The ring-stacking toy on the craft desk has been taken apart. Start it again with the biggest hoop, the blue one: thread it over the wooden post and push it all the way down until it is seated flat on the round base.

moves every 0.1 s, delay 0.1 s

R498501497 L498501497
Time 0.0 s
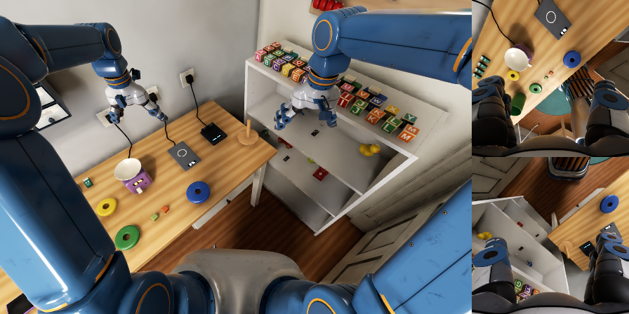C555 R542599344500600500400500505115t500428616i515570617m485570617e559527262 L421609362500600500600500495115t500572616i515429617m485429617e421535278

R496500499 L495501500
R497505499e500520530 L497507499e511524531
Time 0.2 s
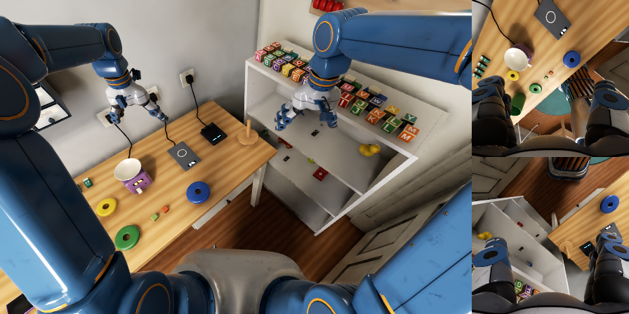C555 R542599344500600500400500505115t500428616i515570617m485570617e559527262 L420609362500600500600500496115t500572616i515429617m485429617e421535278

R498510498e500525529 L498512497e511529529
R498515497e500530528 L498516496e511534529
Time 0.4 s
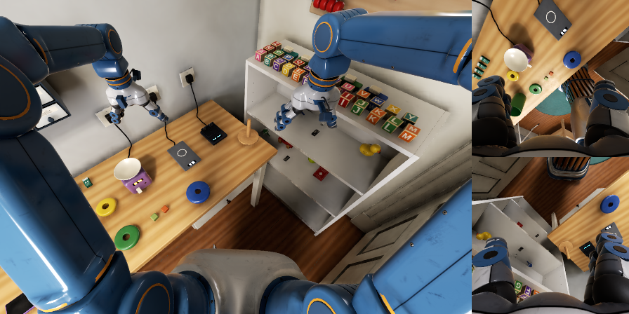C555 R542599344500600500400500505115t500428616i515570617m485570617e559528262 L421610362500600500600500495115t500572616i515429617m485429617e421535279

R497518498e500533529 L497519497e511537529
R497523498e501535529 L497524498e510539530
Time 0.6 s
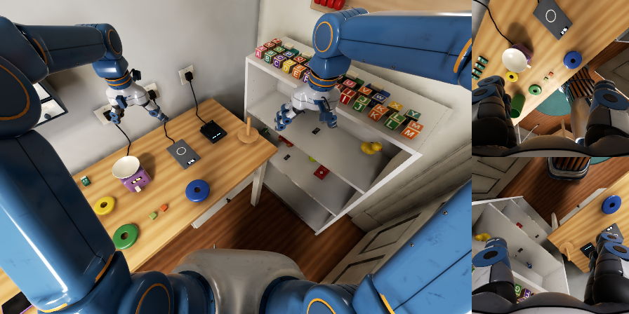C555 R542599344500600500400500505115t500428616i515570617m485570617e559526262 L421609362500600500600500495115t500572616i515429617m485429617e421534279

R498526499e501535530 L498527500e510540531
R498523499e500534529 L498524499e511538531
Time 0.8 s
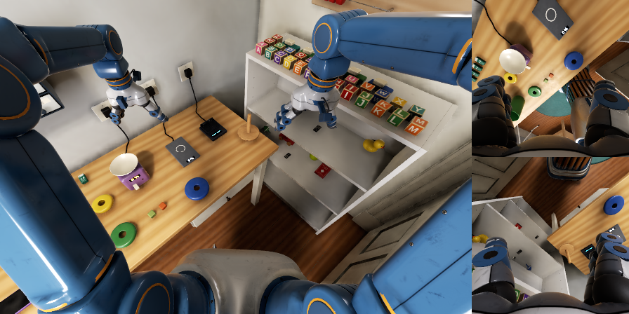C555 R542600344500600500400500505115t500428616i515570617m485570617e559526263 L421610362500600500600500495115t500572616i515429617m485429617e421534279

R497519498e500533528 L498521498e511537529
R497519498e501534527 L497520498e510537528
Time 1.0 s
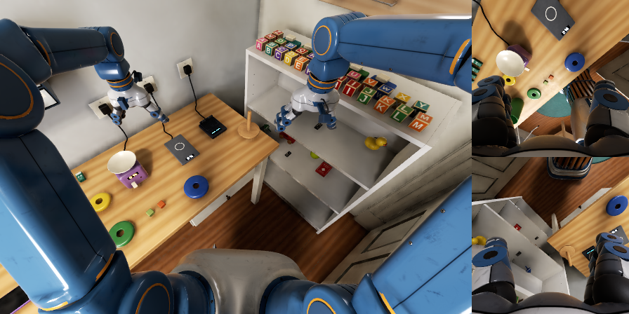C555 R542601344500600500400500505115t500428616i515570617m485570617e559527263 L421611363500600500600500495115t500572616i515429617m485429617e421534280

R498518498e501534527 L497520498e510537528
R498519498e500533527 L498520498e511537528
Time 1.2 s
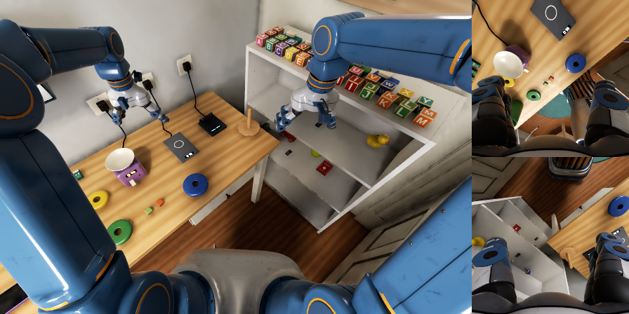C555 R542600345500600500400500505115t500428616i515570617m485570617e560528264 L421611363500600500600500495115t500572616i515429617m485429617e421536280

R498519498e500533527 L498520498e511536527
R498520498e501533527 L498521498e510536527
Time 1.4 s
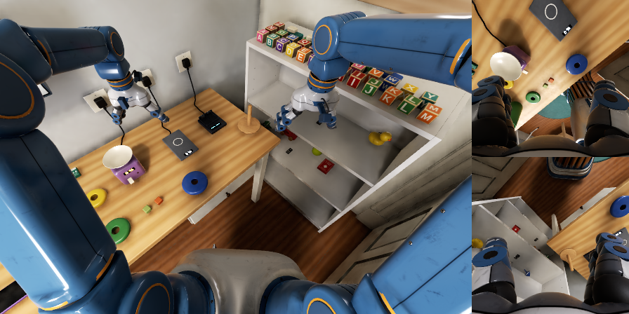C555 R542600345500600500400500505115t500428616i515570617m485570617e560528264 L421611363500600500600500495115t500572616i515429617m485429617e421536280

R497519498e501533527 L498520498e510536527
R497518499e500533527 L498519498e510536527
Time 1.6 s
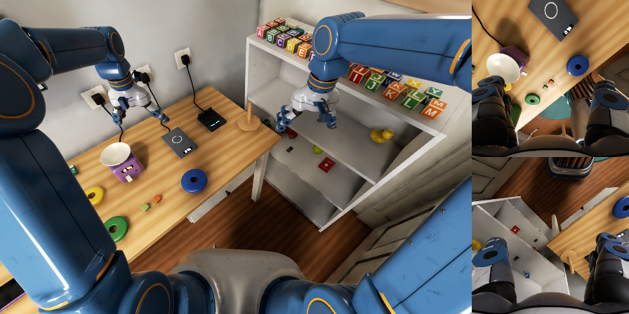C555 R542601345500600500400500505115t500428616i515570617m485570617e560528264 L421611363500600500600500495115t500572616i515429617m485429617e421536280

R498519499e500533527 L498520498e510536527
R498518498e500533526 L498520498e510536526
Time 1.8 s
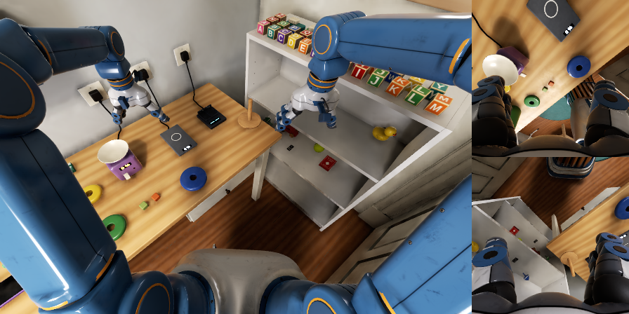C555 R542600345500600500400500505115t500428616i515570617m485570617e560528264 L421611363500600500600500495115t500572616i515429617m485429617e421536281

R498520498e500533526 L498521498e510536526
R498520498e501533526 L498521498e510536526
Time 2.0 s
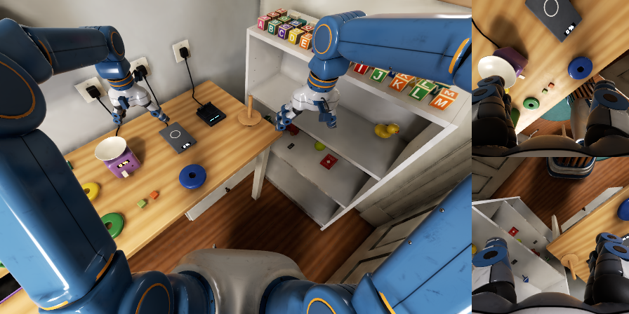C555 R542600345500600500400500505115t500428616i515570617m485570617e560528264 L421611363500600500600500495115t500572616i515429617m485429617e422536281

R498519498e501533526 L498520498e510536526
R498518498e500533525 L498519498e510536526
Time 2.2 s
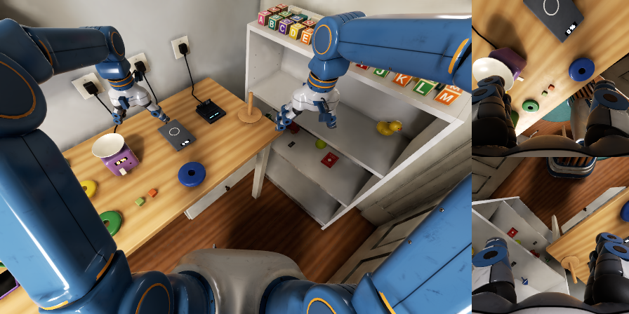C555 R542600345500600500400500505115t500428616i515570617m485570617e560528265 L421611363500600500600500495115t500572616i515429617m485429617e422536281

R498520498e500533525 L498521498e510536526
R498520498e500533525 L498521498e510536526
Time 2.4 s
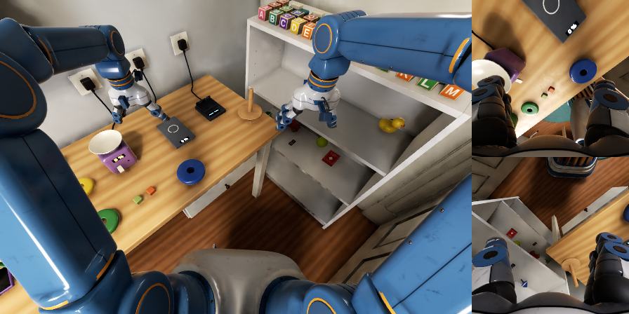C555 R543600345500600500400500505115t500428616i515570617m485570617e560528265 L421611364500600500600500495115t500572616i515429617m485429617e422536281

R498519498e500533525 L498520498e509536525
R498515498e500533524 L498516498e509535524
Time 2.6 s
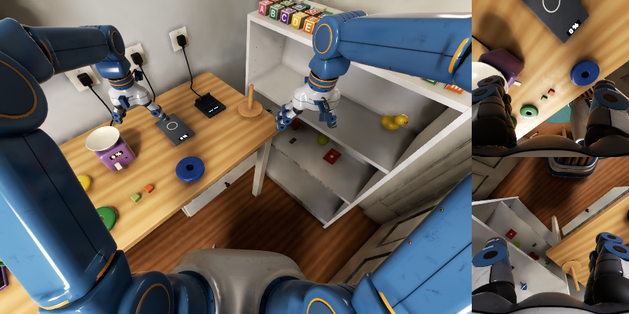C555 R543600345500600500400500505115t500428616i515570617m485570617e560527265 L421611364500600500600500495115t500572616i515429617m485429617e422535281

R498509498e500527524 L498511498e510530524
R498504498e500519525 Le510522525
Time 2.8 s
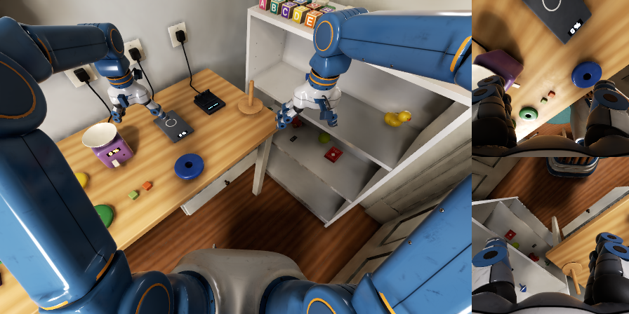C555 R543598345500600500400500505115t500428616i515570617m485570617e560528265 L421609364500600500600500495115t500572616i515429617m485429617e422536281

hold
hold
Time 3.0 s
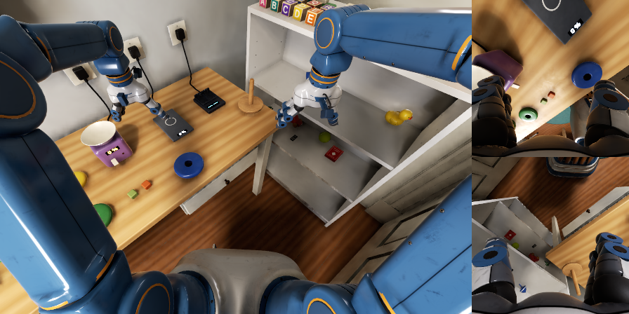C555 R543598345500600500400500505115t500428616i515570617m485570617e560528265 L421609364500600500600500495115t500572616i515429617m485429617e422536281

hold
hold
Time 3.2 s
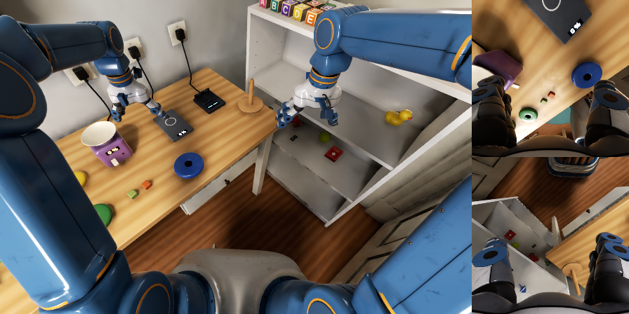C555 R543598345500600500400500505115t500428616i515570617m485570617e560528265 L421609364500600500600500495115t500572616i515429617m485429617e422536281

L499503497501501499500
L500503495503503498500
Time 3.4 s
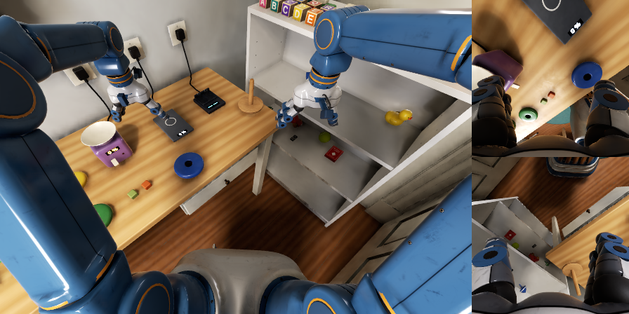C555 R543598345500600500400500505115t500428616i515570617m485570617e560528265 L421609364500600500600500495115t500572616i515429617m485429617e422536281

L501504493505505497500
L502505492507507496500
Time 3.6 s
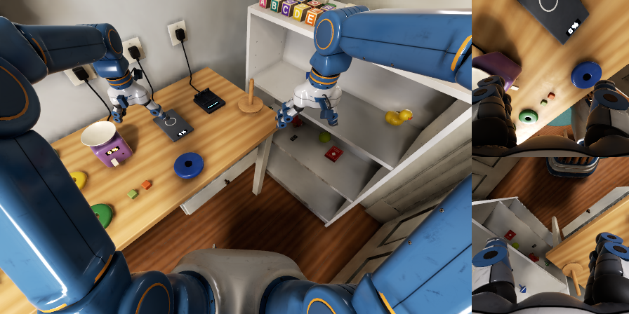C555 R543598345500600500400500505115t500428616i515570617m485570617e560528265 L422610363502600503600498492115t500572616i515429617m485429617e422535280

L503506490509509495500
L505507488510511494500
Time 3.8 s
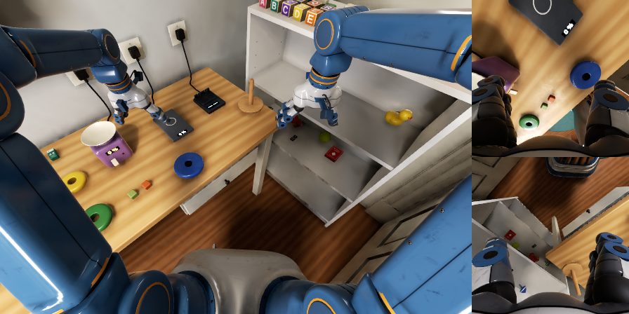C555 R543598345500600500400500505115t500428616i515570617m485570617e560528265 L423611361505599509599496486115t500572616i515429617m485429617e420533277

L505507487511512493500
L505508488511513493500
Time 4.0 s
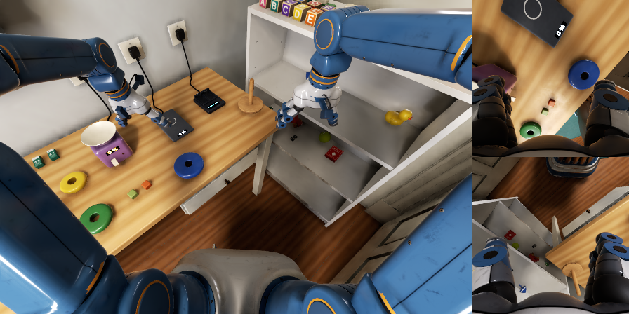C555 R543598345500600500400500505115t500428616i515570617m485570617e560528265 L425612358513598518596492474115t500572616i515429617m485429617e417531269

L505508488511513493500
L505508488511512492500
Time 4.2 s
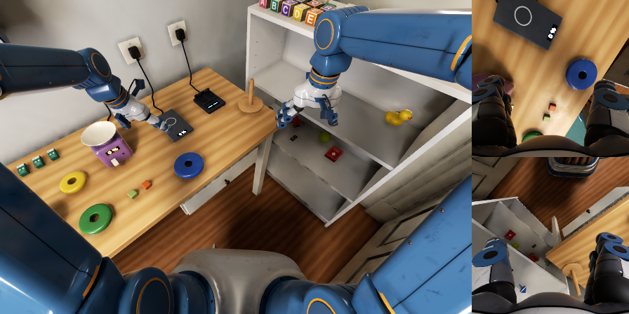C555 R543598345500600500400500505115t500428616i515570617m485570617e560528265 L426614356519595524593490464115t500572616i515429617m485429617e416530265

L505508488511512492500
L504508488511513493500
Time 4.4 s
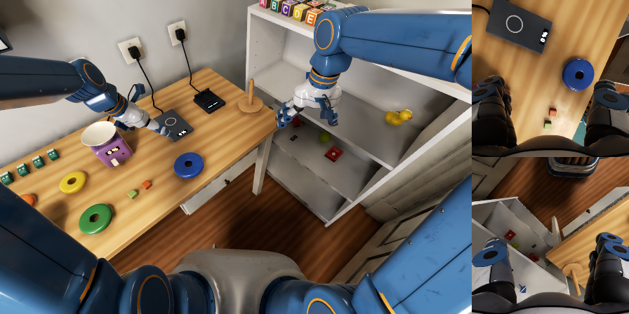C555 R543598346500600500400500505115t500428616i515570617m485570617e560528265 L428615354527591530589488455115t500572616i515429617m485429617e414529262

L504509487511513493500
L505509487511513493500
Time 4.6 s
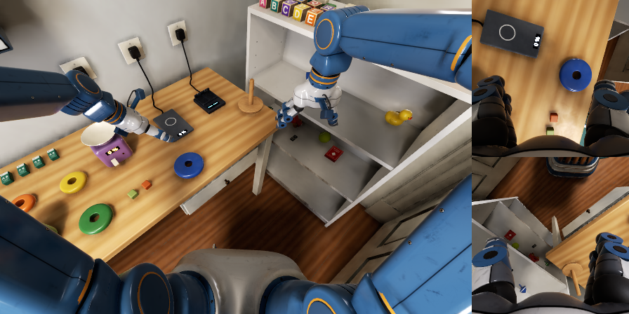C555 R543598345500600500400500505115t500428616i515570617m485570617e560528265 L429617352533588534585489448115t500572616i515429617m485429617e413529261

L505509487511513492500
L505509488511513492500
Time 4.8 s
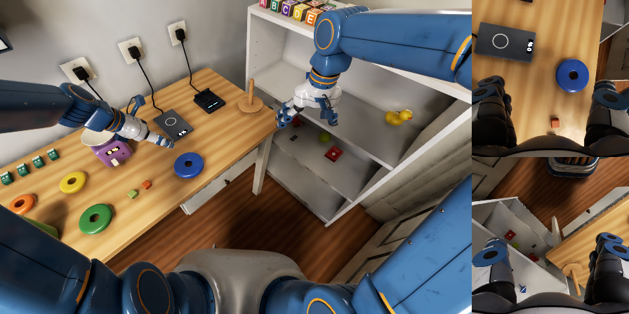C555 R543598346500600500400500505115t500428616i515570617m485570617e560528265 L431618350541583537578489439115t500572616i515429617m485429617e411530259

L505509488511513493500
L506509488511513493500
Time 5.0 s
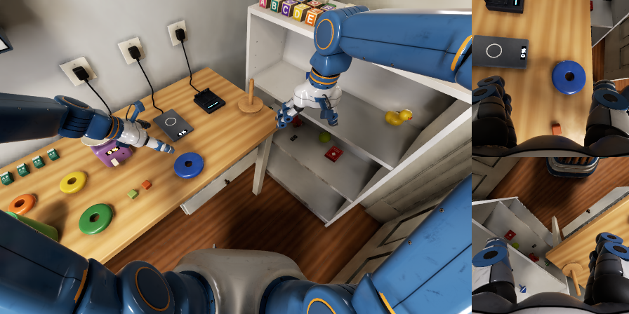C555 R543598345500600500400500505115t500428616i515570617m485570617e560528265 L433620347551576540570491429115t500572616i515429617m485429617e408531258

L506510488512513493500
L506510488512513493500
